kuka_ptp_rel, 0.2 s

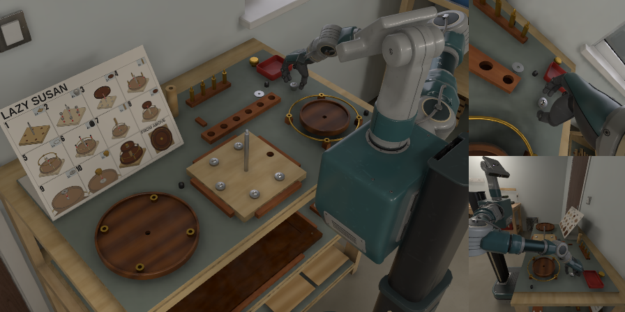R joints 105 67 -124 92 -107 36 -145, 598 -367 47, 1 0 -100, 100 1 1, 41, tips 15 19 124, 23 75 126, 6 75 126, -10 41 66, -21 39 60. Torso joints 648. Base. Camera -296 688 1066, 53 -47 -70, -67 -74 0

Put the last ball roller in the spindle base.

PTP_REL {A1 -1.09, A2 -0.30, A3 -0.08, A4 -0.24, A5 -1.04, A6 -0.96, A7 1.00}
GRIP(41.6)
